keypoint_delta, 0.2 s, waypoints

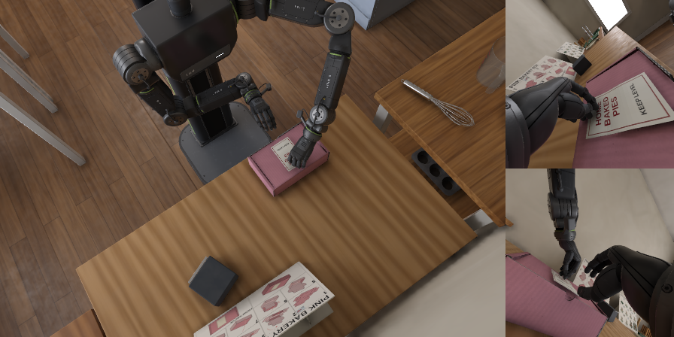R -38 1225 649, 36 53 -76, 21 -85 -49, 26, tips 13 20 104, 18 59 105, 3 59 105, -11 59 102, -23 61 92. L 39 1258 521, -15 97 -20, 59 25 77, 0, tips 12 -49 100, 21 -43 103, 4 -37 101, -11 -42 102, -23 -44 92. Base. Camera 2122, -8 93 37, 100 9 0

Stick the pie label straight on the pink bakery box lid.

R499501501499503501501495497t500500500i500500499m501500500r500500500l500500499 L500504501500500500500501500t497510503i502497501m499496503r500500500l500499500 B500500500
